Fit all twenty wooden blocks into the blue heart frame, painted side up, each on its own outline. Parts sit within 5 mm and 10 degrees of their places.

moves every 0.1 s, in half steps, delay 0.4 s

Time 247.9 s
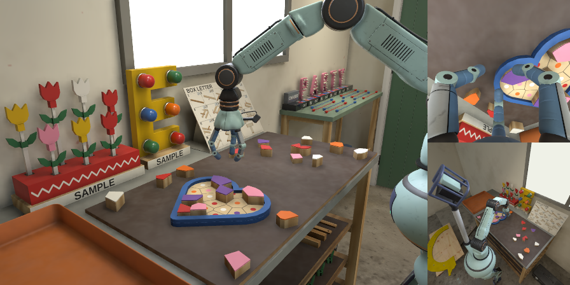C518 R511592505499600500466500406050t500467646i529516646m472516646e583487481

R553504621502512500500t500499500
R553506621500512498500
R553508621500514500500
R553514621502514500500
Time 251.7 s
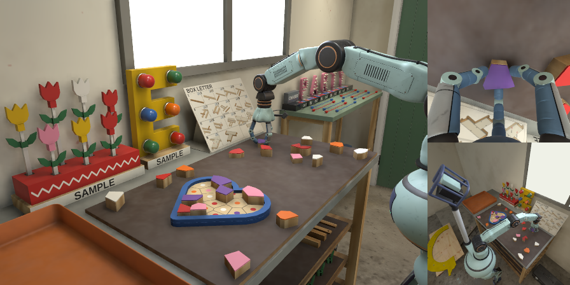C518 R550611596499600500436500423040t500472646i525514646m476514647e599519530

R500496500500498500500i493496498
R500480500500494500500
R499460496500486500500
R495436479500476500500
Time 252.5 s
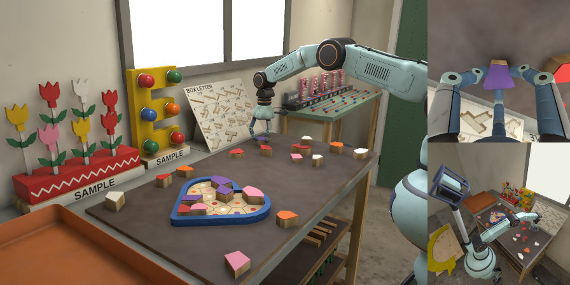C518 R550607596499600501440500420040t500472646i525514646m476514646e600517529

R469478376500464500500
R469484378498464500500
R469486376498464499500
R469490374500464498500
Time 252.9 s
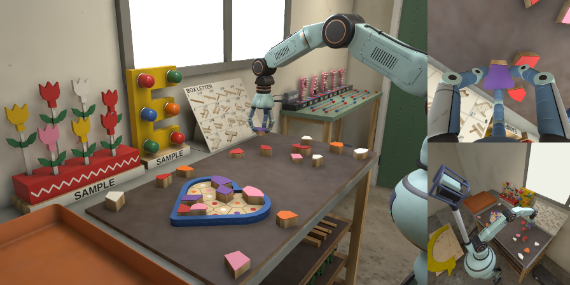C518 R546593580499600501463500407040t500472646i525514646m476514646e599498519

R469494374500464500500
R469496376498464500500
R469496378498464500500
R469500376498464500500
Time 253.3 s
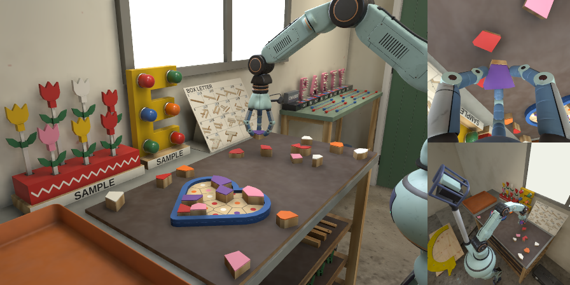C518 R539589553499600501489501401040t500472646i525514646m476514646e598484504

R469502374500464498500
R467504376500464498500
R467506378498464500500
R469510378498464500500
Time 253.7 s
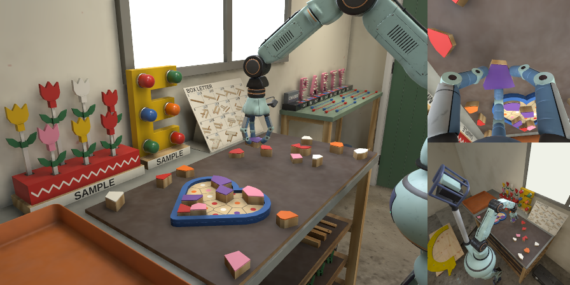C518 R532588525499600501516501401040t500472646i525514646m476514646e597477491

R469512378498464500500
R469516376498464500500
R469520376498464500500
R470526380500464500500i493496497m506495498
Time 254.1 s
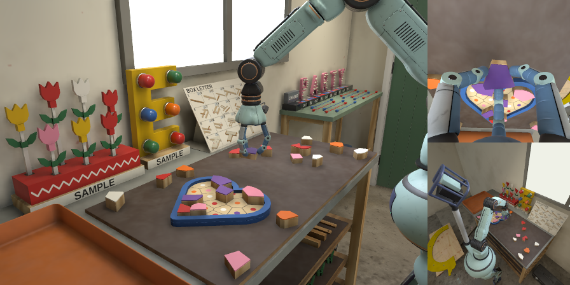C518 R525589498500600501543501410040t500472646i525514646m476514646e593475479

R471534386500464500500
R476540405498466500500
R481544428498470500500
R488536458498480500500
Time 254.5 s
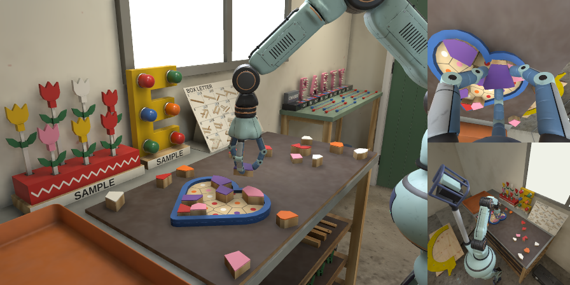C518 R519592471499600501566501425040t500472646i525514646m476514646e588477467

R494526483499488502500
R499514496
hold
R500500500500500500500
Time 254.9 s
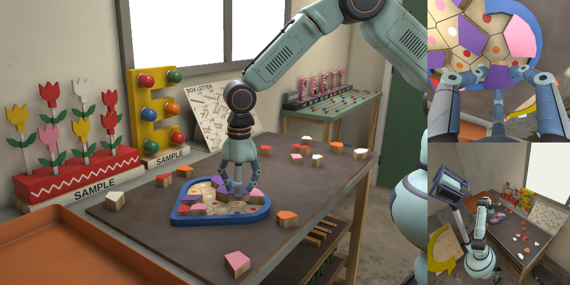C518 R513601450500600501583501444040t500472646i524514646m476513647e581484457

hold
hold
R498504500
R498508499
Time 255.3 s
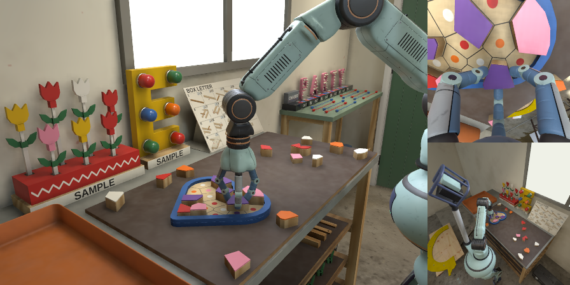C518 R513604447499600500586501448040t500472646i524514646m476513647e579486456

R498516499500498500500
R500522498
R501518498
R501508496i494495498m507497498
hold
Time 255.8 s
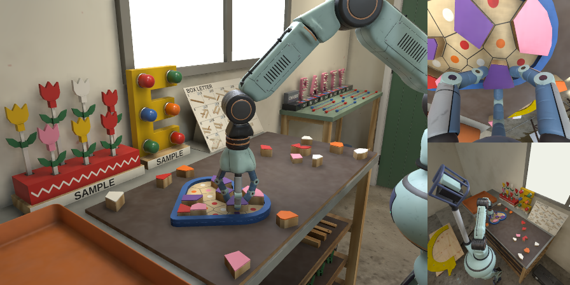C518 R512605447499600500586501448040t500472646i524514646m476513647e579487456

hold
hold
Rt500503499i497498499m503498499
Rt500501500i499500500m500499500
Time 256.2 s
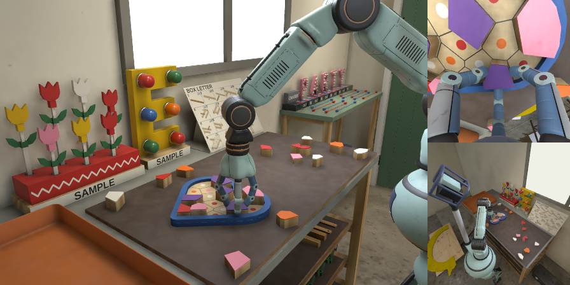C518 R512608447499600500586501449039t500472646i524514646m476513646e578489456

Rt500498500i502501500m498501500
Rt500497500i503502500m497502500
Rm497502500
Ri501501500
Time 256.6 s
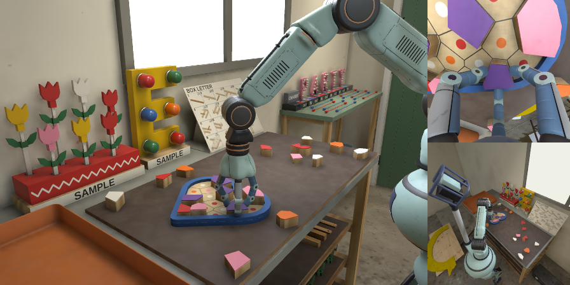C518 R512608446499600500586501449040t500471646i525514646m476513646e578489455

hold
Rm497502501
R500490500
R500470500
R501448514500504500500t500490500i509505500m490506500
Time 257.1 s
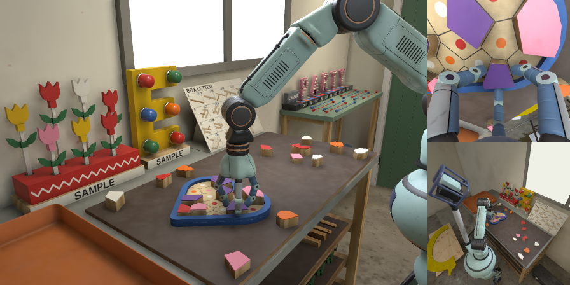C518 R512609446499600500586501449046t500468647i528515646m474514646e577489455

R504430542500510500500
R506434577500520500500t500492500i507505500m493504500
R507456607500530500500
R509478625500536498500
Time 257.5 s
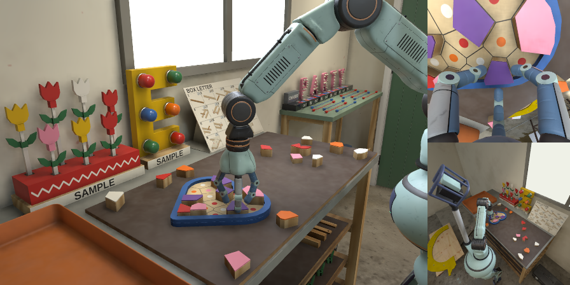C518 R512604447499600500586501449049t500468647i528516646m472516647e579487456

R509488634500538498500t500499500
R509492634500538500500
R508496632502538500500
R508500632502538500500
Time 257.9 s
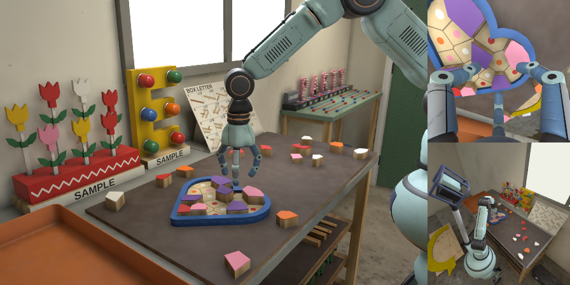C518 R514593465499600500576501434068t500458647i536521647m463521647e585480463

R508504632500538500500
R508506632500538500500
R509508634502538500500
R509512634502538500500
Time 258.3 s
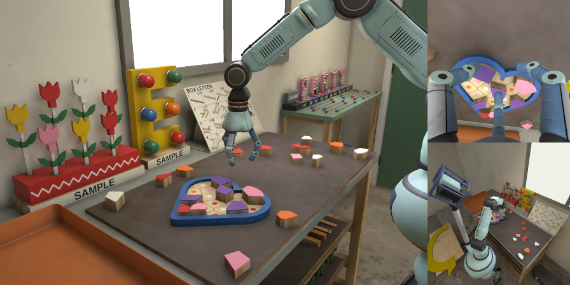C518 R516591495499600500553500415068t500458647i536521647m463521647e587481476

R508516632502540500500
R508522632502540501500
R507528628502538501500
R508536615500536500500
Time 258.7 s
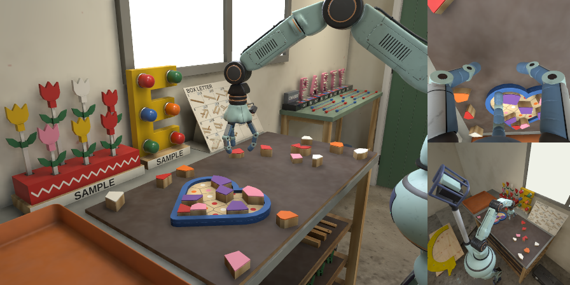C518 R518592524500600500527500404068t500458647i536521647m463521647e587487490

R506542597500532500500
R503540567502526501500
R503532538502518501500
R500520516502510500500
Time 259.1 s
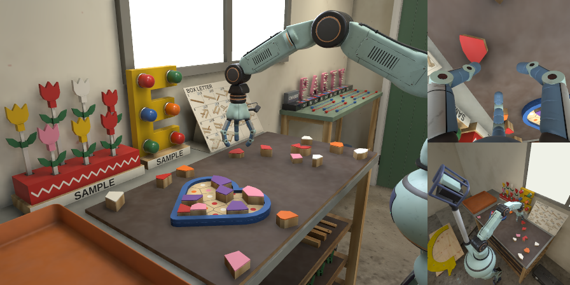C518 R520597552499600500498500400068t500458647i536521647m463521647e586499504

R499510504
hold
hold
hold
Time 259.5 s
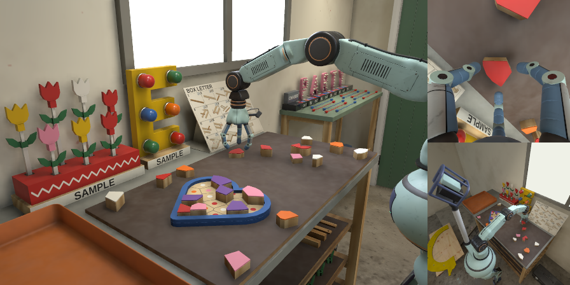C518 R520605565499600500481500402068t500458647i536521647m463521647e585512513

R496502501
R492506502
R492512500500498500500
R496516499
R498516500
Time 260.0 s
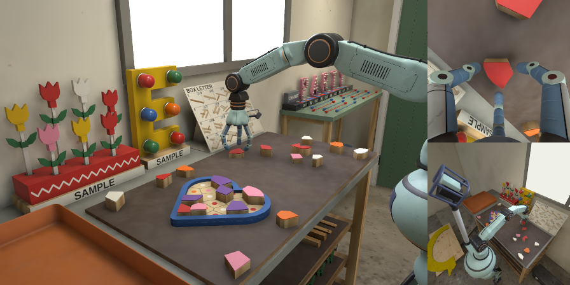C518 R520606565500600500480500402068t500458647i536521647m463521647e584514514

R500516500
R500512500
R500508500
R500504500
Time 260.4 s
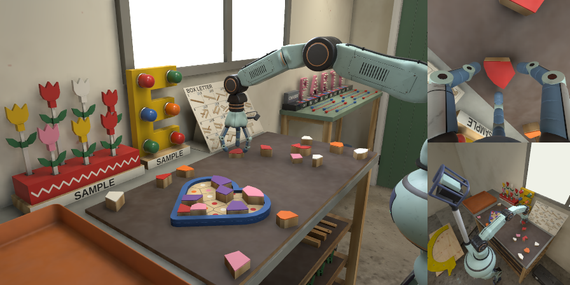C518 R519608565500600500481500402068t500458647i536521647m463521647e583517514

hold
Rt500505500i496497500m505498500
hold
Rt500505500i496497500m505497500
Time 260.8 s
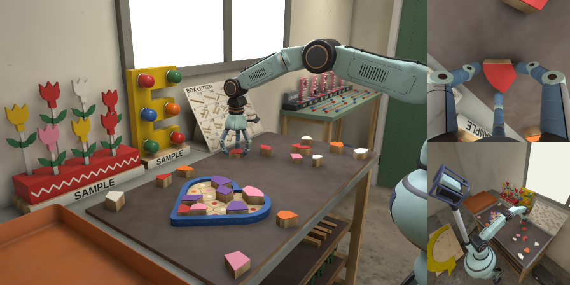C518 R519611565499600501481500402068t500458647i536521647m463521647e583518514

Rt500505500i496498500m505497500
Rt500502500i499500500m505497500
Rt500502499i497499499m502499499
Rt500505499i492495498m506497498
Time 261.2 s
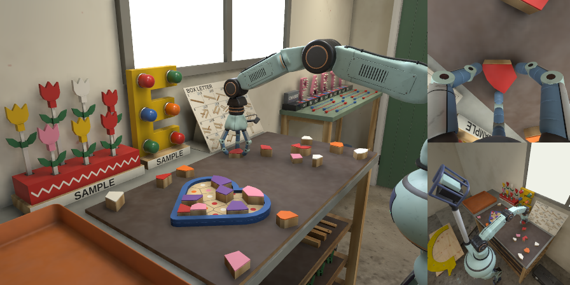C518 R519611565499600501481500402062t500461647i534519647m466520647e583518514

Ri491494498m506497498
Rt500505499
hold
Ri493495498
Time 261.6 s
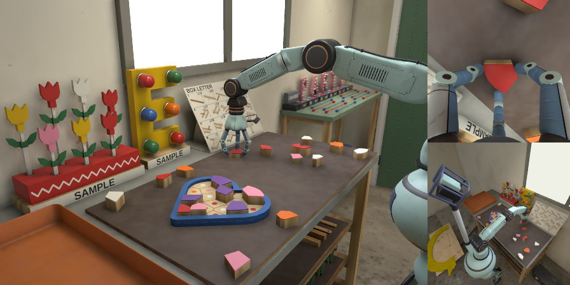C518 R519611565499600501481500402057t500463647i533519647m469517647e583518514

Rm506498498
hold
R500498500500502500500
R500490500500512500500m506499499
R500478498500524500500
R502462481500542500500
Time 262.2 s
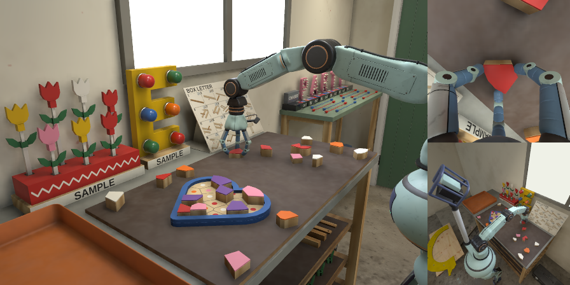C518 R519611565499600501481500402056t500464647i532518647m470517646e583518514

R503452460500558500500
R503454436500566500500
R503462415498566500500
R504472404498566500500
